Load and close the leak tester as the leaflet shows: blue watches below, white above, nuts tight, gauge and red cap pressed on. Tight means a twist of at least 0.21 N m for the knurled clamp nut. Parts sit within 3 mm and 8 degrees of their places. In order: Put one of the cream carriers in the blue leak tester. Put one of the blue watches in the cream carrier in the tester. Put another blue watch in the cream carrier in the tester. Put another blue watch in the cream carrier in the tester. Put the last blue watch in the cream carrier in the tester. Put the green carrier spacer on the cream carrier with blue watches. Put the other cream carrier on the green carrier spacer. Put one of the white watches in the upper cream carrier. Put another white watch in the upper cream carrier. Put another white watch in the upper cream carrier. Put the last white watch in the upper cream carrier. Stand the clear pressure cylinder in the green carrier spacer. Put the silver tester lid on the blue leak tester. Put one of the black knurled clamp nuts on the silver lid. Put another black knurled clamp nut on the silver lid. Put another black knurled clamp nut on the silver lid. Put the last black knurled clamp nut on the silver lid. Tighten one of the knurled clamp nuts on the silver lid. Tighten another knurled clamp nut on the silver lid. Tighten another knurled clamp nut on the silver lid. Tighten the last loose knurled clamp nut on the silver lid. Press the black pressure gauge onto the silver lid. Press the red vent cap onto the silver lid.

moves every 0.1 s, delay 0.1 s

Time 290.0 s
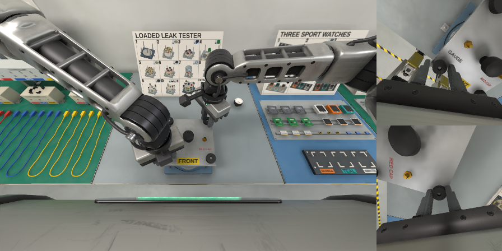C557 R519597316500600500457500590028e589531303 L484597280499600499584501554040e425509305 E500558

R501500501501560500500 L500500500501441500500e497507500
R501500501501560500500 L501500500500441500500
R501500501501560500500 L501500500500441500500
R501500501501560500500 L500500500501441500500e498508500
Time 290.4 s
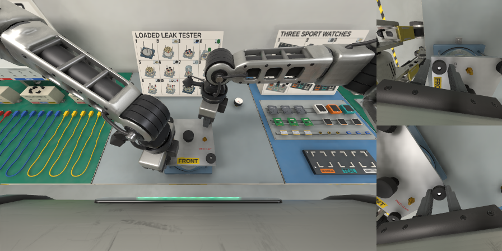C557 R519596316500600500544500590028e589533303 L484596280499600499510501599040e423512305 E500558

R501500500501560500500 L500500500501441500500
R501500500501559500500e501502499 L500500500500441500500e496508500
R501500500501559500500 L500500500500440500500
R501500500501559500500 L500500500501440500500
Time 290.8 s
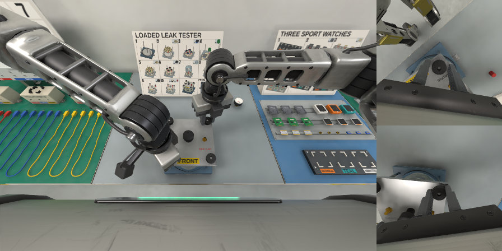C557 R519597316500600500598500521028e589535302 L484597280500600499429500570040e421516305 E500558

R501500500500559500500 L500501500501441500500e497508500
R501500500500560500500 L500500500500441500500
R501500500500560500500 L501500500500441500500
R501500500500559500500 L500500500500441500500e498508499
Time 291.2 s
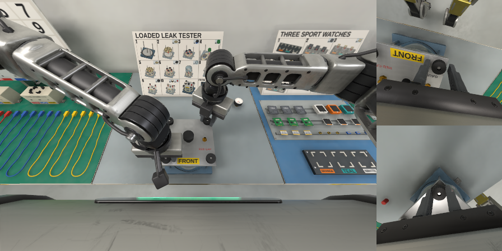C557 R519597316500600500577500436028e590538302 L484597280500600500401500488040e419520305 E500558

R501500500500550500512 L500500500500450500477
R501500500500527500500 L500500500500473500500
R500500500500508500500 L501500500500492500500
hold
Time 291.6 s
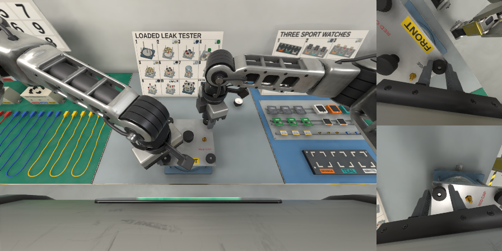C557 R519597316500600500530500405040e589541301 L484597281500600500424500436028e418524305 E500558

R499500500500490500500 L500500499500510500500
R500500500500467500500e500492502 L500500499500533500500
R500500500500449500500 L500500499500551500500
R500499500500442500500 L500500499500558500500e505489501
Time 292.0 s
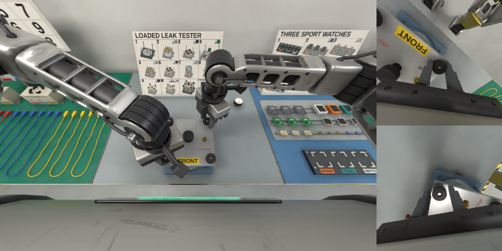C557 R519597316501600501559500419040e589539302 L484597280500600500407500463028e418523305 E500558

R500500500500441500500 L500500499500559500500
R500500500500441500500 L500500499500560500500
R500500500500441500500 L500500499500560500500e506490500
R500500500500440500500 L500500499500559500500
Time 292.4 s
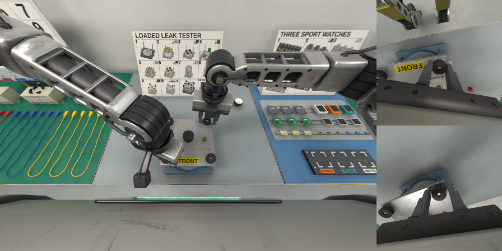C557 R519597316500600501600500495040e589537302 L484597280500600500413500550028e420519305 E500558

R500500499500440499500 L500500499500559500500
R500499500500441499500 L499500499499560500500e504489500
R500499500500441500500 L499500500499560500500
R500500500500441500500 L499501500500559501500
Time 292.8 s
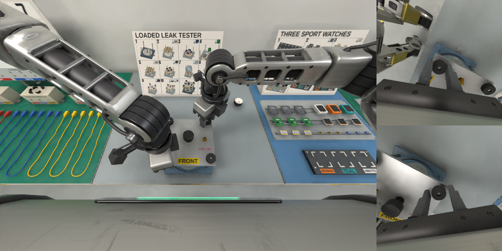C557 R519597316500600501566499575040e589534303 L484597280500600500485500599028e422514305 E500558

R500501500500441500500 L499501500500559501500
R500500500500441500500 L499501500499559501500e505490500
R500500500500441499500 L499501500499559501500
R500500500500440499500e497492502 L499501500500559500500
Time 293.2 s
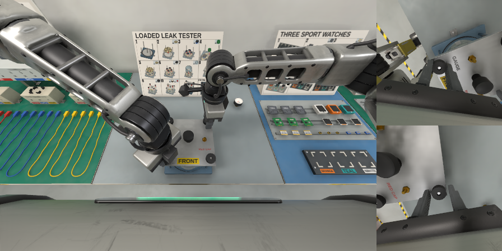C557 R519597316500600501482499598040e589532303 L484597280500600500568500574028e424511305 E500558

R500500500499440500500 L499501500500560500500
R500499500499441500500 L500500500500560501500e506491500
R500500500500441500500 L500500500500559501500
R500500500500441500500 L500500500500559501500e505491500
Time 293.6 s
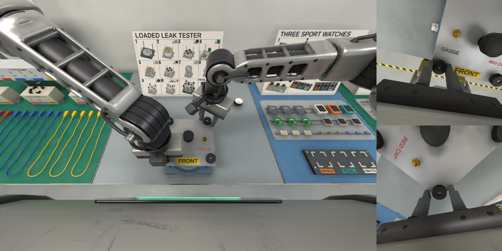C557 R519597316500600500412500547040e589530303 L484597280500600500600500492028e425507305 E500558

R500500500500441499500 L500500500500560501500
R500500500500441499500 L500500500500560501500e507491499
R500500500500441500500 L500500500500560501500
R500500500500440500500 L500500500500561500500
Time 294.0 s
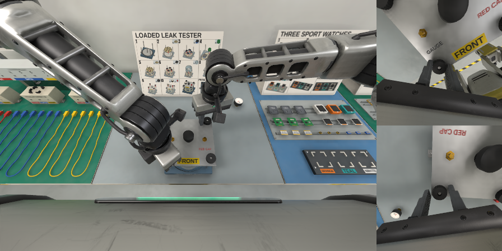C557 R519597316500600500408501461040e589528303 L484597280500600500557500418028e428504305 E500558

R500500500500450500500 L501500500500552500500e505493499
R500500500500473500500 L500500500500528500500
L500500500500509500500
hold
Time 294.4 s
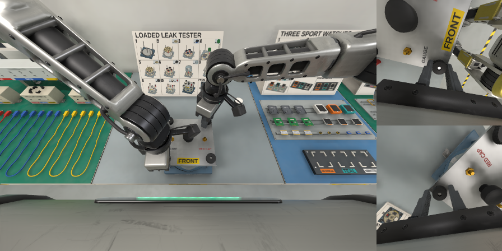C557 R519597316500600500445500417040e589527303 L484597280500600500504500400028e429501304 E500558

hold
R500500500500500500477
hold
R500500501
